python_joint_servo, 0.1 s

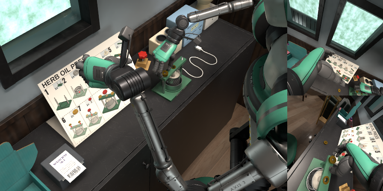R joints -8 70 -13 104 93 -47 -51, 378 -330 145, 0 -1 -100, 58 81 -1, 42, tips 15 18 124, 24 75 125, 6 75 125, -10 40 66, -21 39 59. L joints 47 29 -16 114 62 -82 69, 495 65 544, 1 -84 -55, -100 -5 6, 96, tips 15 12 123, 21 -106 124, 4 -106 125, -13 -107 122, -28 -104 102. Torso joints 443. Base. Camera 275 698 1150, 12 -65 -75, -98 -19 0
right.servo_j([-0.147, 1.227, -0.229, 1.812, 1.630, -0.826, -0.887])
right.gripper.move(0.042)
right.move_thumb(0.015, 0.018, 0.124)
right.move_index(0.024, 0.075, 0.125)
right.move_middle(0.006, 0.075, 0.125)
right.move_ring(-0.010, 0.040, 0.066)
right.move_little(-0.021, 0.039, 0.059)
left.servo_j([0.816, 0.504, -0.271, 1.986, 1.086, -1.426, 1.212])
left.gripper.move(0.096)
left.move_thumb(0.015, 0.012, 0.123)
left.move_index(0.021, -0.106, 0.124)
left.move_middle(0.004, -0.106, 0.125)
left.move_ring(-0.013, -0.107, 0.122)
left.move_little(-0.028, -0.104, 0.102)
torso.move(0.443)
base.move(0.000, 0.000, 0.000)

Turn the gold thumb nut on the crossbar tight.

right.servo_j([0.132, 1.084, -0.354, 1.619, 1.714, -1.223, -1.376])
right.gripper.move(0.037)
right.move_thumb(0.015, 0.023, 0.124)
right.move_index(0.024, 0.073, 0.125)
right.move_middle(0.006, 0.072, 0.125)
right.move_little(-0.021, 0.039, 0.060)
left.servo_j([0.816, 0.504, -0.271, 1.983, 1.087, -1.425, 1.209])
